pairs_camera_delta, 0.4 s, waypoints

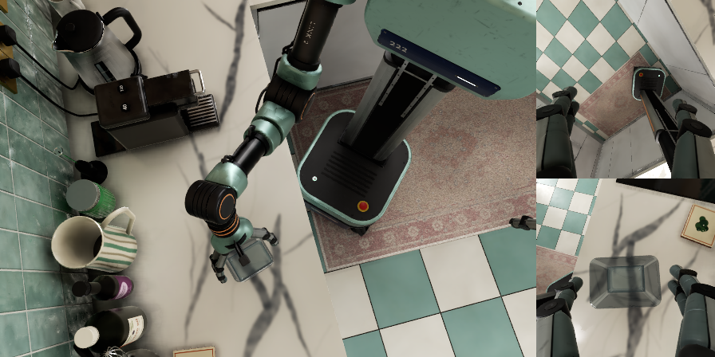R -48 178 929, 24 58 78, -85 51 -12, 121, tips 0 -70 146, 12 68 147, -12 68 147. L 490 112 692, 1 24 97, -86 -50 13, 126, tips 0 75 145, 12 -74 147, -12 -74 147. Camera 1996, -1 -24 -97

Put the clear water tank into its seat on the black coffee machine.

R: position x=+3 y=+10 z=+21 rotation rx=-0.1 ry=+0.0 rz=+0.1 grip=-17 thumb thumb_x=+0 thumb_y=+12 thumb_z=+3 index index_x=+0 index_y=-10 index_z=+2 middle middle_x=+0 middle_y=-10 middle_z=+2 | L: position x=+0 y=+0 z=+0 rotation rx=+0.0 ry=+0.1 rz=+0.0
